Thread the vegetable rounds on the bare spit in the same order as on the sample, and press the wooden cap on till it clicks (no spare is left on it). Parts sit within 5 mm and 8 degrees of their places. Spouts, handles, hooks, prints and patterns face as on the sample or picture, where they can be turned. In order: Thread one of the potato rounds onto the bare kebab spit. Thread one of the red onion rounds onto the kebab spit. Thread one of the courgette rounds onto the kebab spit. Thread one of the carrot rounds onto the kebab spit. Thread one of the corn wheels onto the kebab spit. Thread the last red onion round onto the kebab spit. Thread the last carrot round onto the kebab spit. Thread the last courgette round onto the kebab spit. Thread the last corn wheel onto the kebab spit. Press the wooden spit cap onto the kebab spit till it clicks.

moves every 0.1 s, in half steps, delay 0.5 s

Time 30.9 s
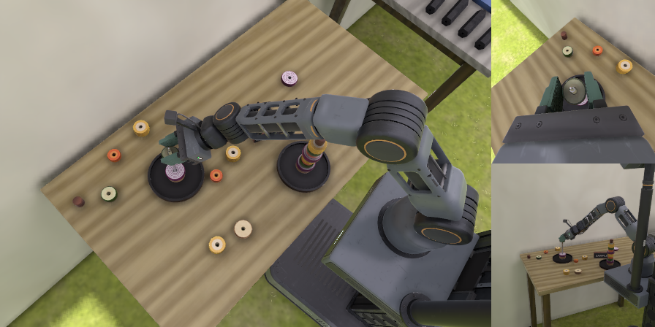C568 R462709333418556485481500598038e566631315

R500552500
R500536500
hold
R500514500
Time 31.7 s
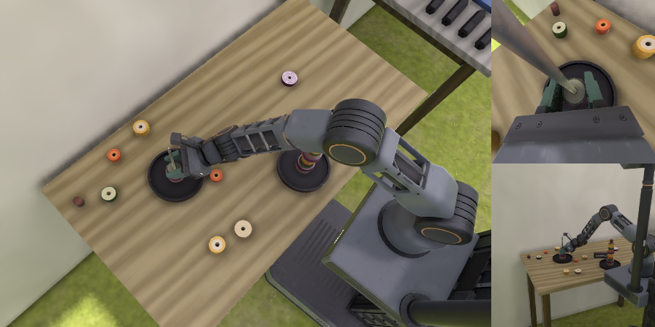C568 R461734333418555485481500598038e556645319

hold
hold
hold
hold
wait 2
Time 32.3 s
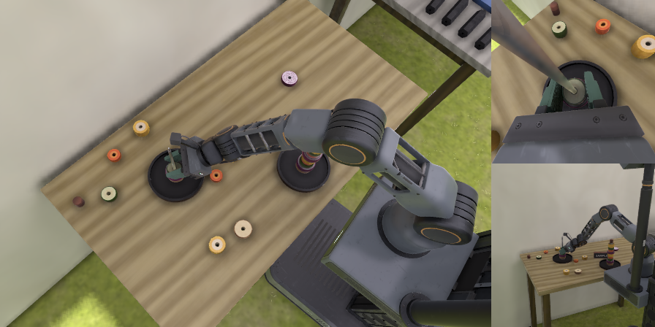C568 R461734333418556485481500598038e556645319

hold
R514490504
R532478507
R554468510500502500500
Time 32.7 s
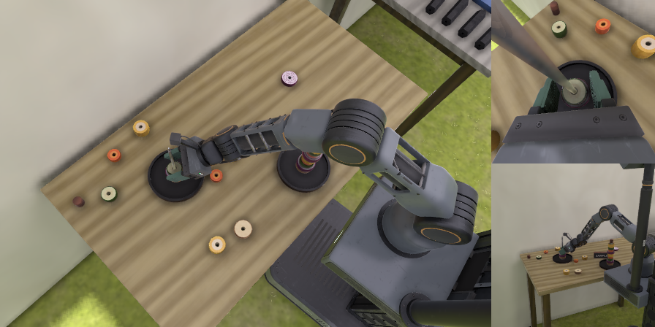C568 R461734333418556485481500598053e556645319

R572468508500502496500
R586484507501504492500
R592506503501506487500
R589524500502506484500
R581528499503506482500
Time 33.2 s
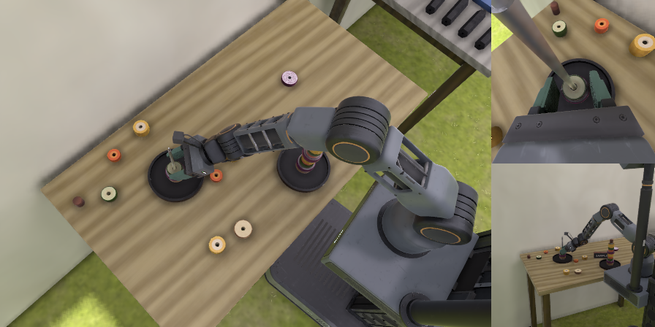C568 R466731334418556485482500598053e560639319

R561524499502504486500
R539518499499504491500
R518510499500502496500
R507504499
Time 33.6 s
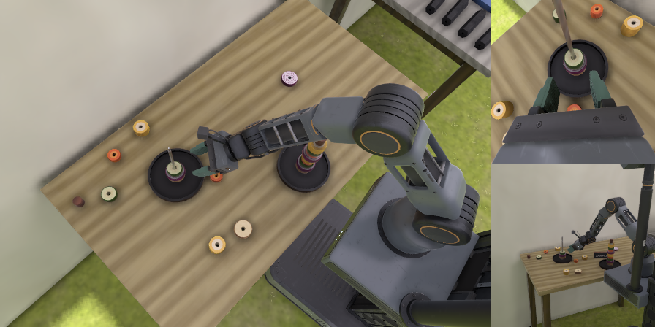C568 R484729335422561488485500599053e568630319

hold
hold
hold
R489524495
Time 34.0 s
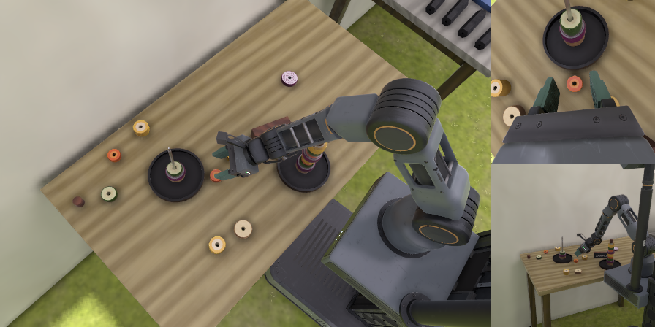C568 R494733335427567491488500599053e570628319

R479546493
R476554494
R482546497
R488532497
R492520499
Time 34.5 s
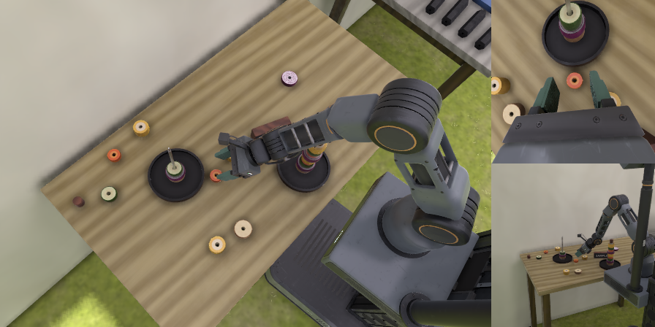C568 R495734335427568491488500599053e571628319

R496508498
hold
R500500500
R500500500500500500469
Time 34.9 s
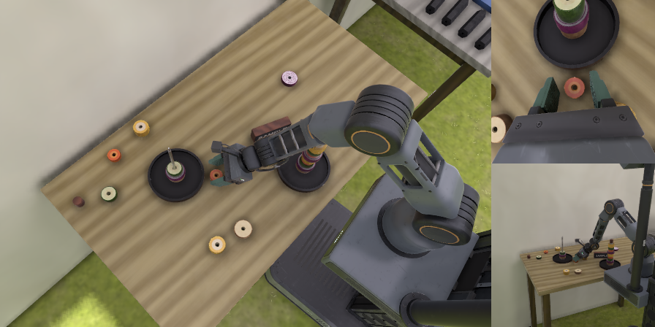C568 R491745334427568491488500599053e564635321

hold
R500500500
hold
hold
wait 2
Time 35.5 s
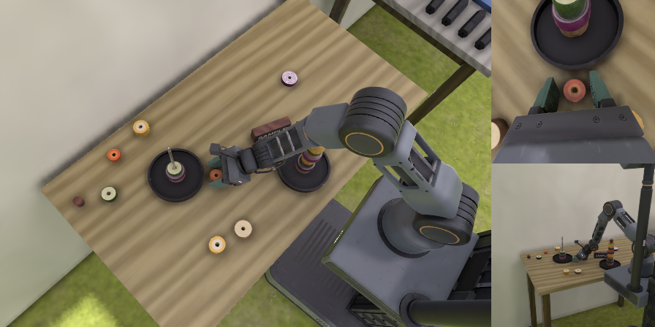C568 R490746333427568491488500599053e562638321

hold
hold
hold
R499480502
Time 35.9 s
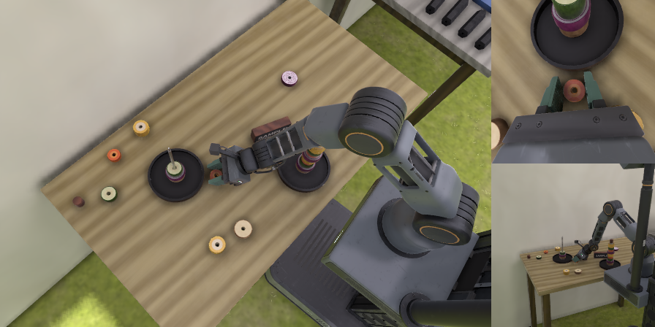C568 R490746333427568491488500599037e562638321

R497454501
R488422502500496500500
R478402502499492502500
R467394506498490504500
R461394505498490504500
R456396506499490502500
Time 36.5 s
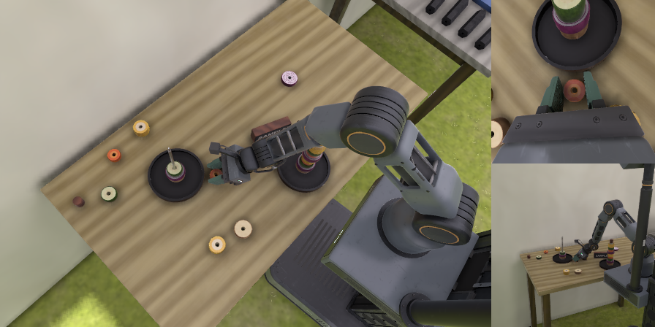C568 R490742334427568491488500599036e564635320

R455398505499488502500
R456402506500490500500
R461410505501492498500
R471430503502494496500
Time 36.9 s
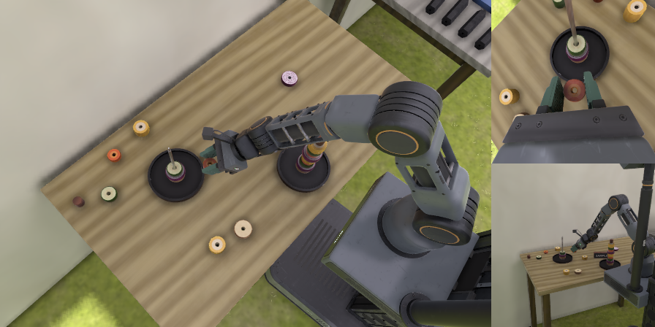C568 R484720334427567486482500598036e572625316

R481456503
R490478502
hold
hold
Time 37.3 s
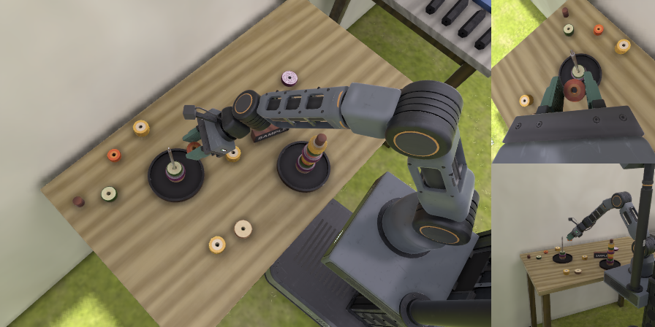C568 R476702335428567482476500597036e575622314

hold
hold
hold
hold
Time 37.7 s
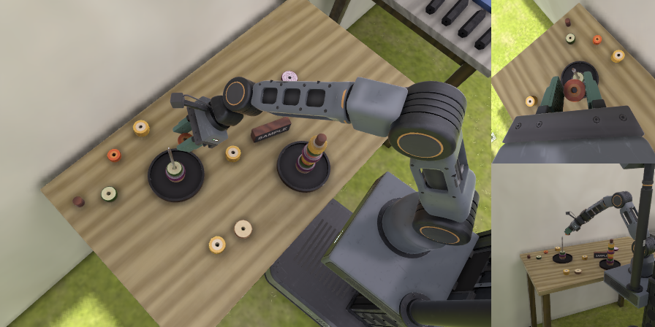C568 R472693336429568481474500596036e576622313

R483500495
R465500490
R455504488
R460506488
R471510492500500500500
R483512495
R494518498
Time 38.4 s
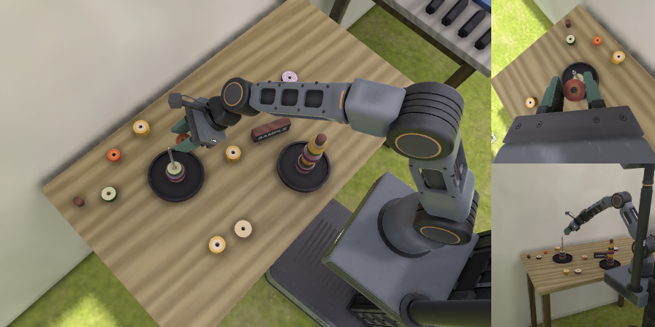C568 R469693335429568481474500596036e574623314

R500522500
R500530500
R499536502
R500552500
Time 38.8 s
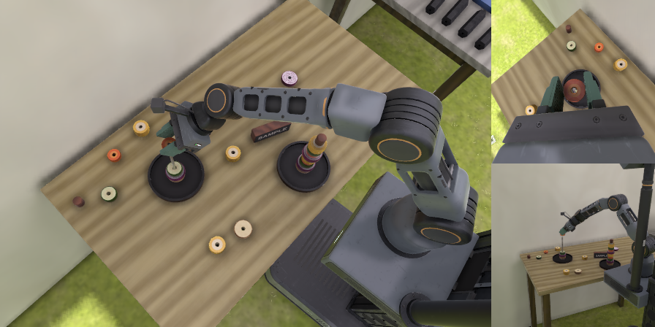C568 R463695333430568481474500596036e570626314

R502578501
R500606500
R502618501
R503610499
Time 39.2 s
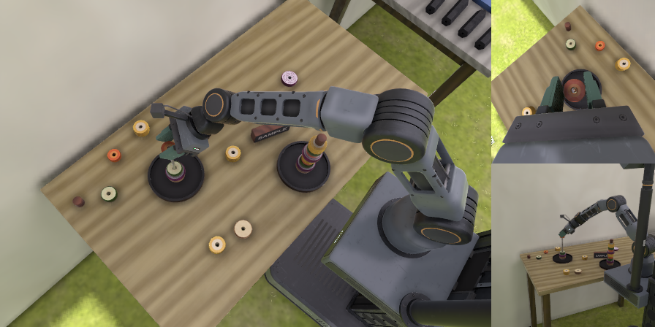C568 R462700333429568481474500596036e567629314

R503594499502500496500
R503566499
R502548501
R502530501
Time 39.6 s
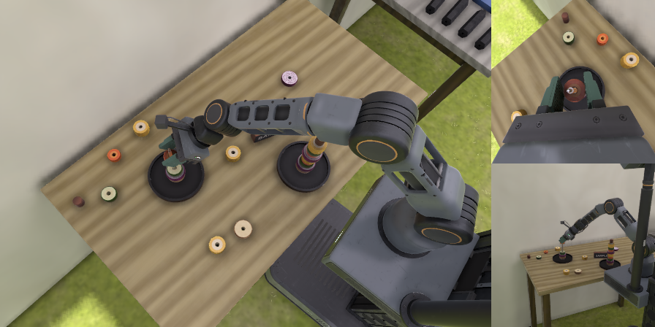C568 R462717333429567480473500596036e562636317

hold
hold
R502508501
R502502501499500497511
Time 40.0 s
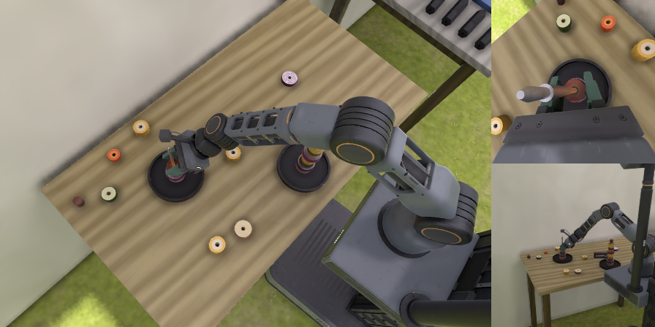C568 R462730333429568481473500596036e557642318

R502500501
R502500501501500498500
hold
hold
R500498500
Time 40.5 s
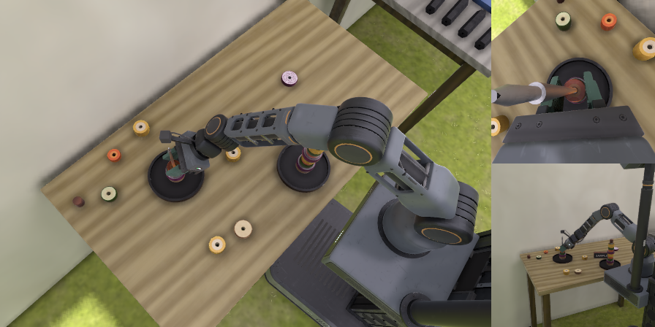C568 R462730333429568481473500596036e557642318

hold
hold
R516484504500500500514
R534470506
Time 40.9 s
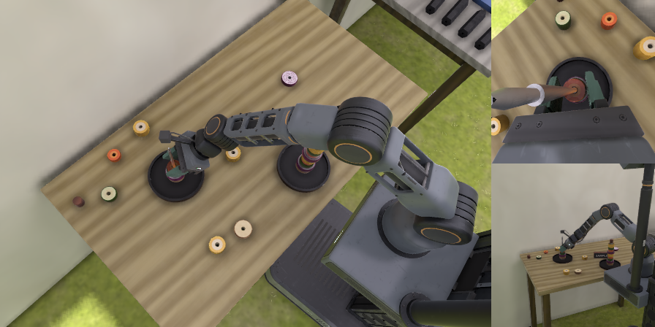C568 R462730333430568481473500596047e557642318

R561458499500498500500
R578460485498496499500
R578478452498490499500
R570504421499484497500
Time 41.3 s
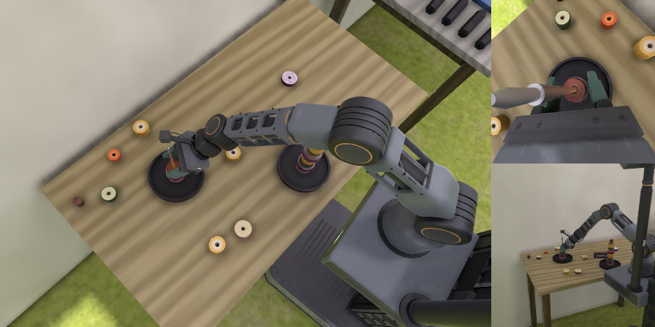C568 R462730333430569481473500596051e558642318

R557524400501480498500
R552530396501480498500
R548532394500480500500
R544532395500478500500
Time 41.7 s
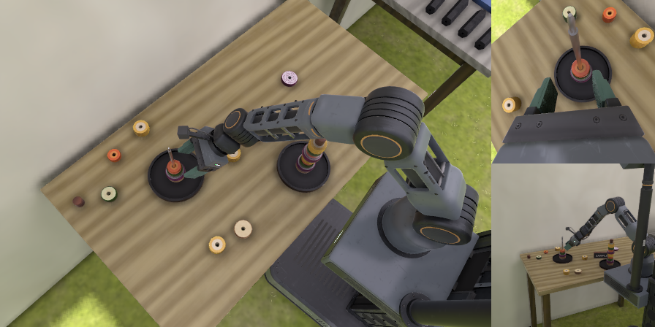C568 R475721331430568479472500596061e566632317

R540532399500480500500
R538528408499482502500
R531522431499486502500
R518514456500490500500
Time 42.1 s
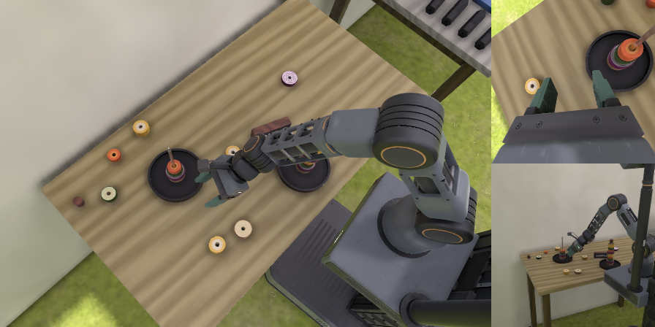C568 R488727308434569469457500590061e570625309

R508508480
hold
R500500500
hold
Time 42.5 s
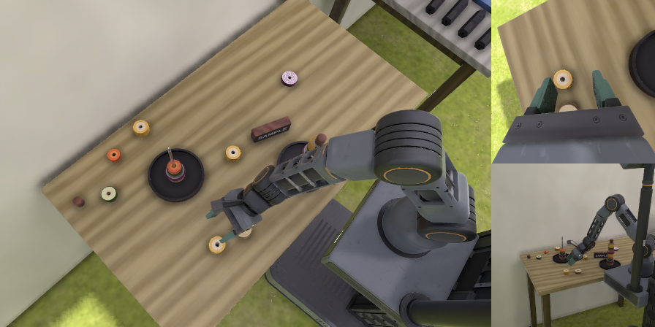C568 R496732290438568461447499585061e568625303

hold
R491524490
R482546482
R478556480
R484546487
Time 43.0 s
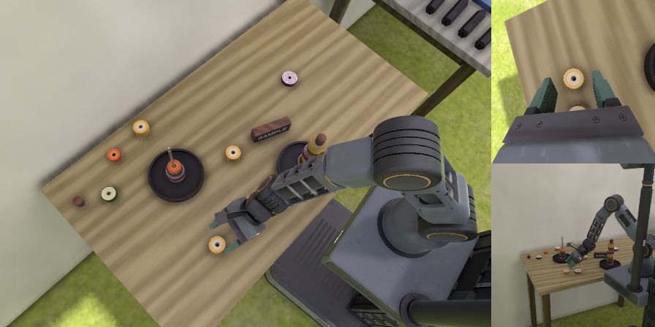C568 R497734286439568460444500583061e567625301

R490532492
R493520495
R496508498
hold
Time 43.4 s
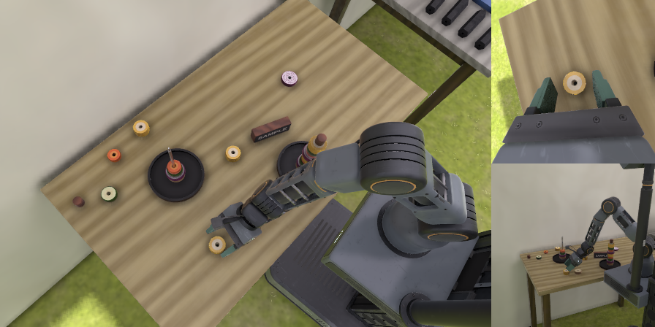C568 R494741283439568460444500583061e561631300

hold
R500500500498500499468
hold
R500502500500500500500
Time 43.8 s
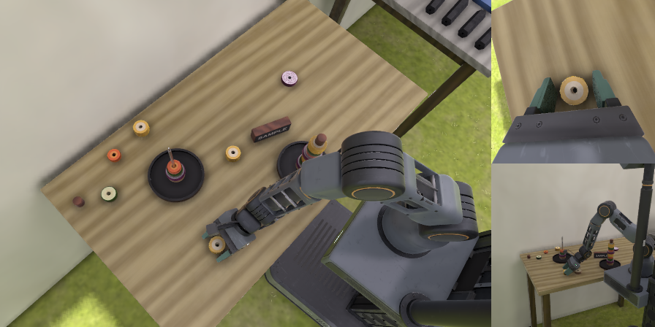C568 R492746282439568460444500583061e558635299

hold
R500500500
hold
hold
hold
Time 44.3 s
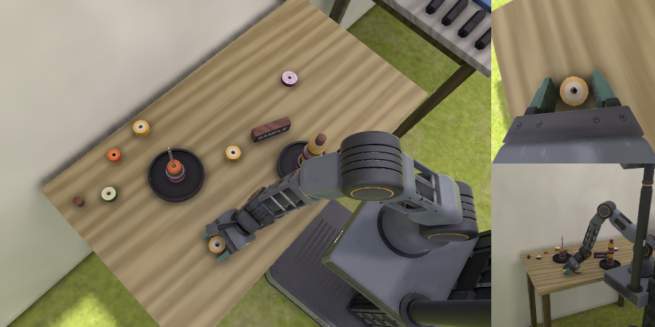C568 R492746282439568459444500583061e557636299

hold
hold
R500478500
R498456504
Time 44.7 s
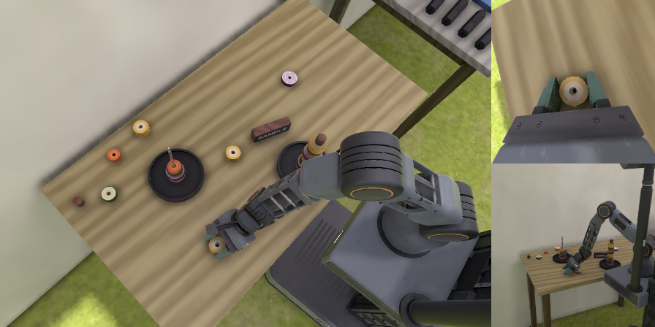C568 R492747282439568459444500583044e557636299

R491430522499502502500
R480416544497504501500
R470414561496506500500
R467420573497510501500
R467428579497512501500
R466430581499512502500
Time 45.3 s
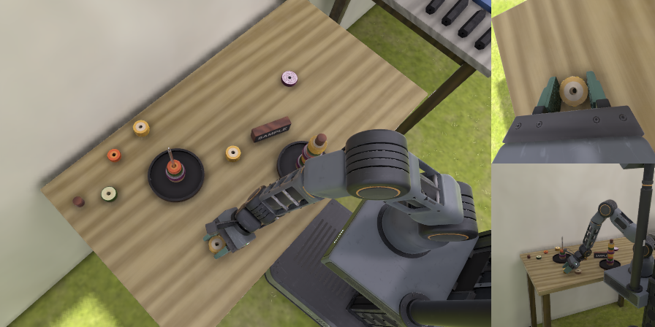C568 R492742282439568459444500583044e560632299

R467432586500512500500
R470434587500514500500
R471434590501518498500
R472436588503518499500
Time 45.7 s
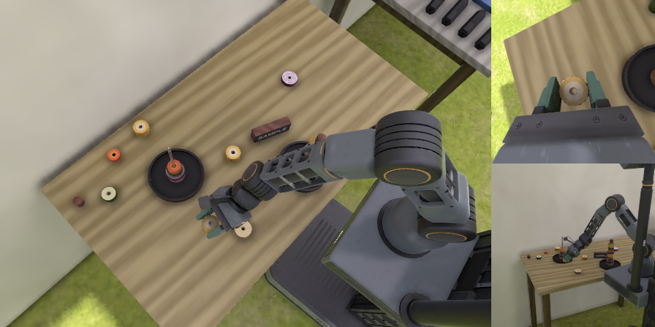C568 R487725294437567461448501585044e569624304

R472440588503520499500
R474444583503520499500
R480458563503516499500
R488474540502510501500
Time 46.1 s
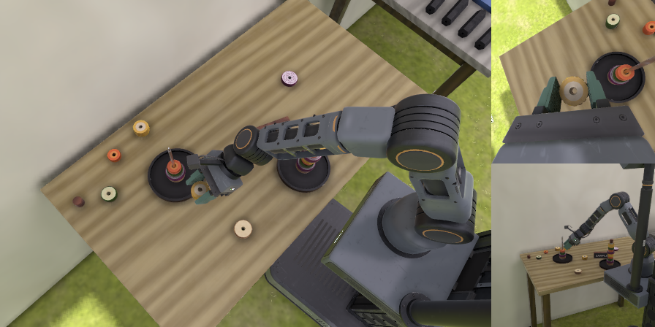C568 R480708314433567467458502591044e575621310

R492488518
hold
hold
hold
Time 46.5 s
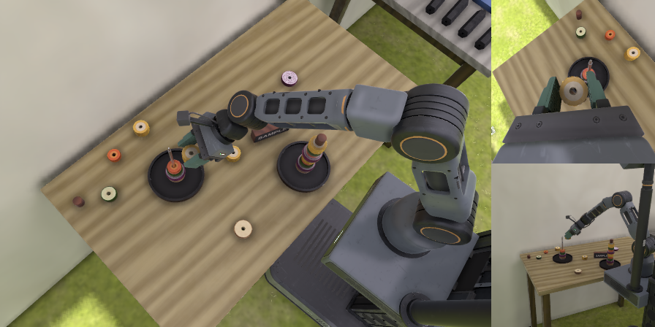C568 R475696332430568478471500596044e577621313

hold
hold
hold
R481500494
